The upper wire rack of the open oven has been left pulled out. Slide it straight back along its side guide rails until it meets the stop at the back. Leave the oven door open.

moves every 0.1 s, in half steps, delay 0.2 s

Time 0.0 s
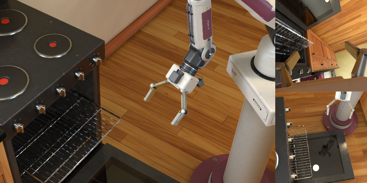C545 R530810532448573455560493420144

hold
R496508499501496498500
R493520496501490496500
R485536493504480493500
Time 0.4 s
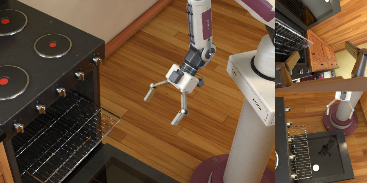C545 R530811532448573455560493420144

R480548489507472492500
R476556490513464494500
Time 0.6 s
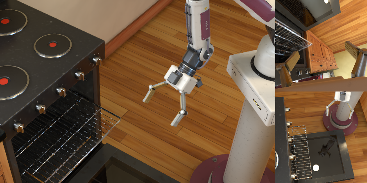C545 R529813531451574454562493422144

R475560492516462495500
R475558494518460495500
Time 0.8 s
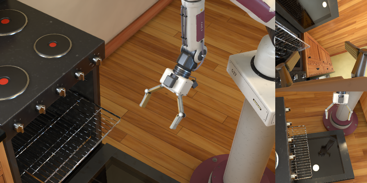C545 R527817530457576452569493428144

R475556494520460496500
R474554496521458499500
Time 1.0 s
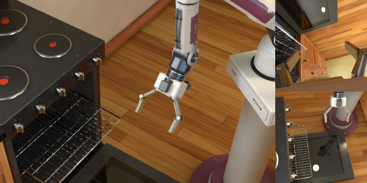C545 R525822529464579451577495437144

R476550496523460501500
R475548498525462502500
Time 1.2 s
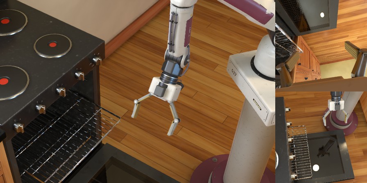C545 R523827529471583451585498447144

R475546498526462504500
R475544498528462505500
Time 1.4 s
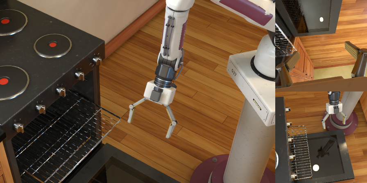C545 R520832529477586454591502458144

R475542500527462507500
R477540501527464507500
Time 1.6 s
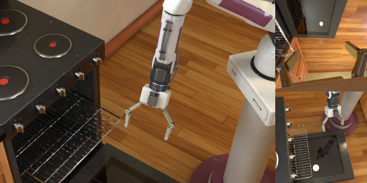C545 R518836528481589458595505469144

R477540501527464509500
R477540501529466509500
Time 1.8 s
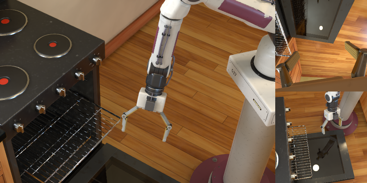C545 R516840528484592464598509481144

R474538502529466509500
R474538502530466510500
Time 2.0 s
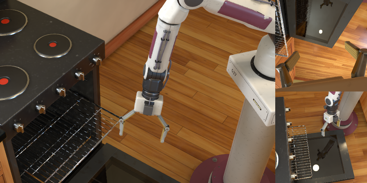C545 R514843528486594470599513493144

R472536503530466512460
R472536503529466514460
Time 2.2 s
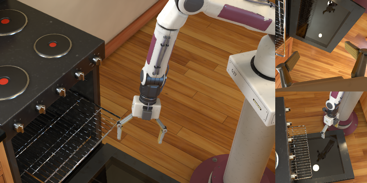C545 R512847529486596476599515504144

R471534505527466513460
R473536504527466513500
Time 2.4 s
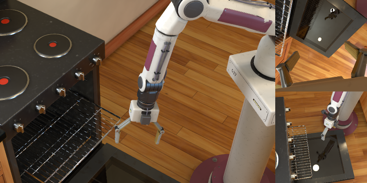C545 R510850529485597484597518516144

R469534505527466515460
R469534505529466516460
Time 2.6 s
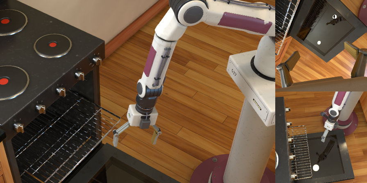C545 R508853530482598490594520528135

R467534506528466517460
R467534506525466519460
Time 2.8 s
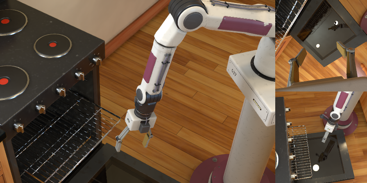C545 R505856530479598496590521539098

R466534508525466521460
R464534507523466520460
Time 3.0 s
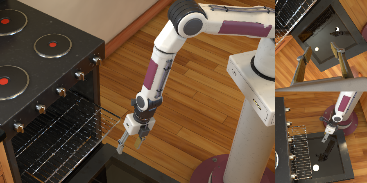C545 R502859531475597502584521550058

R464536507523466520467
R463536509522464522500
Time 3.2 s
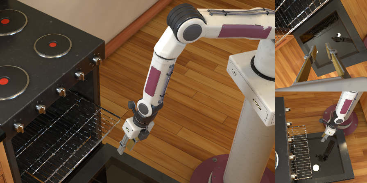C545 R499863532469595506577522560021

R461536510520464523500
R463534511518466523500
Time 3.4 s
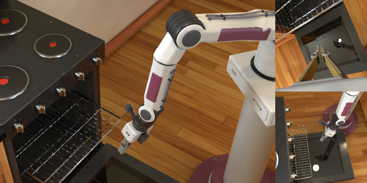C545 R496866532462592509569521569000

R463532511513470523500
R470526509510476520500
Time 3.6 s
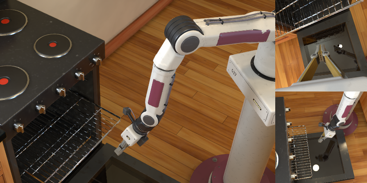C545 R493869533455589510559521578000

R476520509506480514500
R486512506503488509500
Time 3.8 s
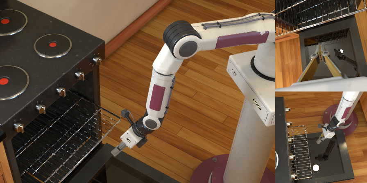C545 R490872534448585509550521584000

R492506504
hold
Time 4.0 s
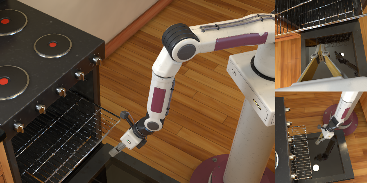C545 R488873535445583508544522587000

hold
R497502501
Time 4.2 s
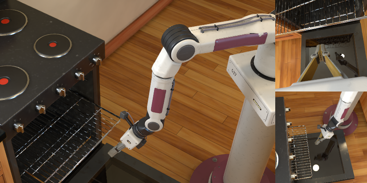C545 R487874535443582507543522588000

R487508508501500503500
R473514519501498504500
R457520530503498505500
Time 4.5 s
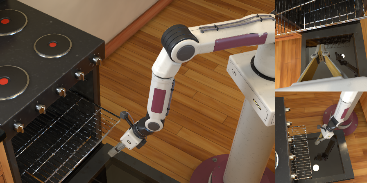C545 R487874535443582507543522588000

R446520537502498507500
R443516538502498507500
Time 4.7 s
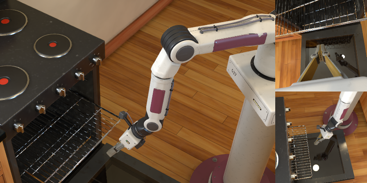C545 R485875536442581507543522588000

R449510534500498506500
R457504528501498504500
